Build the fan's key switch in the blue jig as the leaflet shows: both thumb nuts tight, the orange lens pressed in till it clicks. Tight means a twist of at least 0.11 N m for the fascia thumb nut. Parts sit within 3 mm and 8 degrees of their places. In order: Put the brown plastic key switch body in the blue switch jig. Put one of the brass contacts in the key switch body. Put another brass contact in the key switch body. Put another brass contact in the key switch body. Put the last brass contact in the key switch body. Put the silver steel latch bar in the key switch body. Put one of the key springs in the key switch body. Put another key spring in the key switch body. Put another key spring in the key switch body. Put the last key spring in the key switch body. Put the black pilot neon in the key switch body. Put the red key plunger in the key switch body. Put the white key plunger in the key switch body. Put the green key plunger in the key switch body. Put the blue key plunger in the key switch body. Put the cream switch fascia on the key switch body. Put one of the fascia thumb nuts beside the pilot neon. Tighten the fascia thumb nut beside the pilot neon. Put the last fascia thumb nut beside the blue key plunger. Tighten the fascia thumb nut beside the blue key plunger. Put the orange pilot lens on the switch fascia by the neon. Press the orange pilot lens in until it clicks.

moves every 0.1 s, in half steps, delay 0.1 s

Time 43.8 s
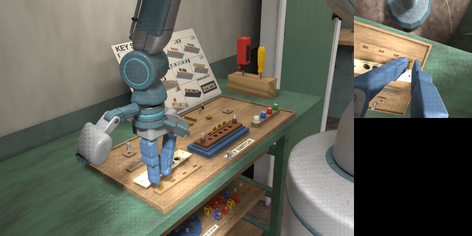C524 R483600393500600499431499427013e525451379

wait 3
R503506500500500500504
R504516499
R504520499
R504520499
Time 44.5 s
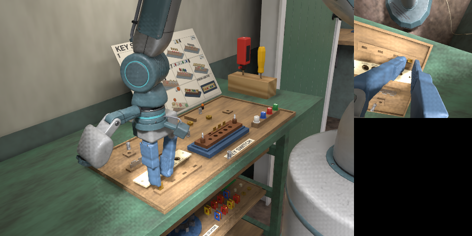C524 R483602393500600499431499427017e523452380

R503516500
R504512501
R504506501
R503502500
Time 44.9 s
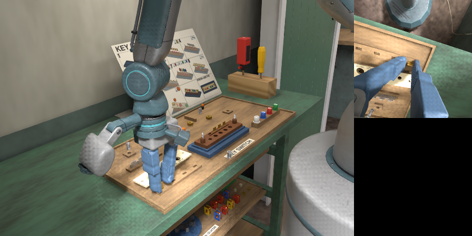C524 R483606393500600499431499427017e520455381

R501500499
hold
hold
R501500499500500500489
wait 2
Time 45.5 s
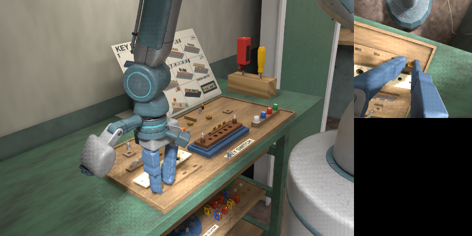C524 R483606393500600499431499427017e520455381

hold
hold
hold
R503494500
R503482500
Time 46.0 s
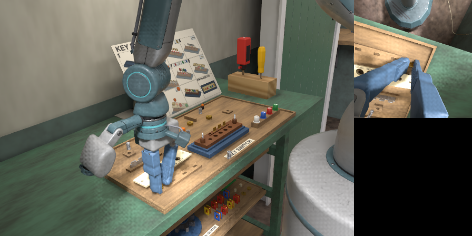C524 R483606393500600499431499427010e520455381

R507466504
R513454513
R523452536
R541460563
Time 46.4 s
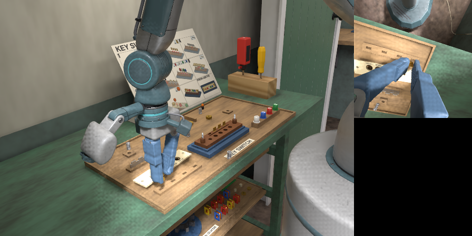C524 R485599395500600499431499427010e525451380

R556468587
R563472600
R566474606
R569476606
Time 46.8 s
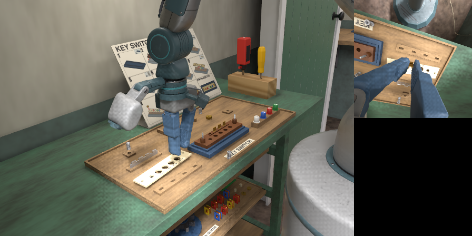C524 R496593414499600498431498427010e536446388

R565478604
R563480600
R556488590
R550498577
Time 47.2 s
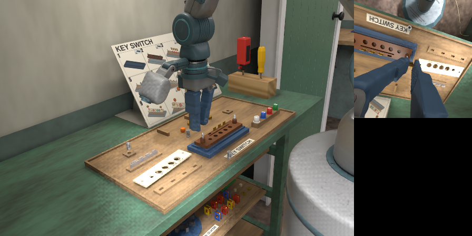C524 R509589436499600498431498427010e546445398

R537514559
R525528537
R514532517
R506524506
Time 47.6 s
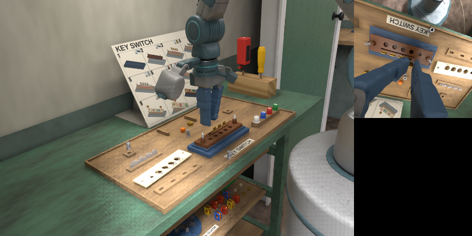C524 R516593447500600498431499427010e548448406

R503514500
hold
hold
hold
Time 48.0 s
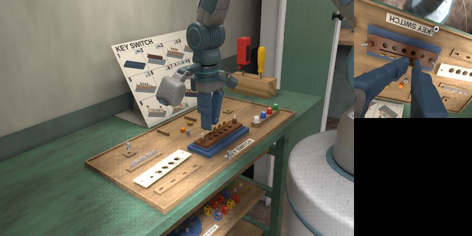C524 R517596448500600499431499427010e547450408

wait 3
R500504500504500499500
R500508500506498497500
R501512499
R501510499503500497500
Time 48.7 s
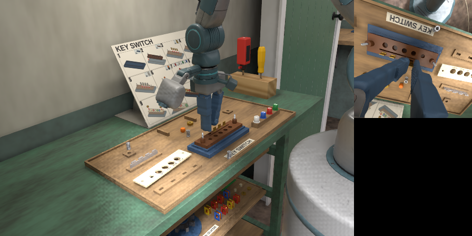C524 R517597448501600501432502427010e546450408

R501508499
R500504497
R500502497499500501500
R500502497
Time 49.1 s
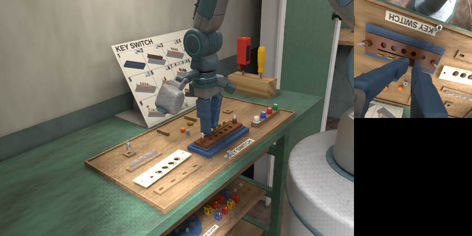C524 R516599448503600502432504427010e544452409

R501502499497500503500
R501502499496500504500
hold
hold
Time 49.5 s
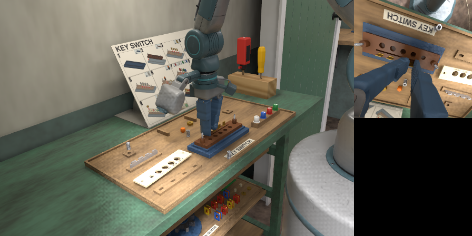C524 R516600448501600500432500427010e544452410

hold
R501496499501500501510
R501496499501500501503
R501490499
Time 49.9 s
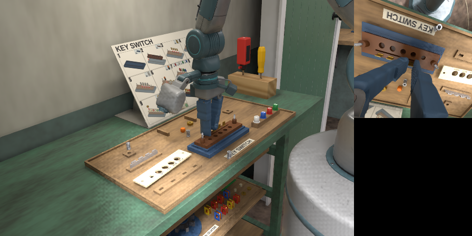C524 R516600448500600500432500427015e545452410

R501486499
R490470493493512496500
R473462481485532487500
R454468469473550481500
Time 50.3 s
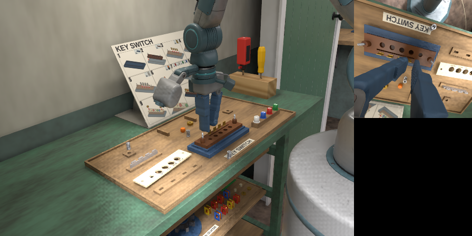C524 R515595447502600497427499432013e545451409

R438484462462566478500
R429496458455576479500
R424502456452578485500
R422500456449578493500
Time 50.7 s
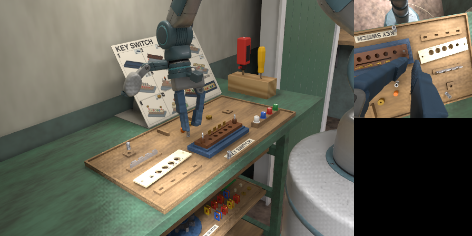C524 R501593439508594467403500475013e537458412

R419500456449578502500
R419500459449578510500
R417502460452578516500
R423504469457574519500
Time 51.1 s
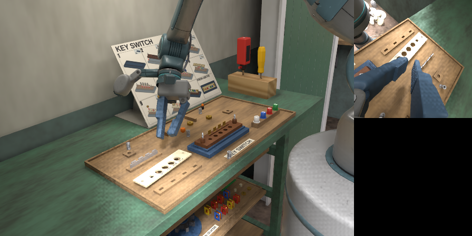C524 R483593430479576438405500531013e533469422

R434508475464564521500
R454510484476546518500
R475514491487528513500
R490510496496514507500
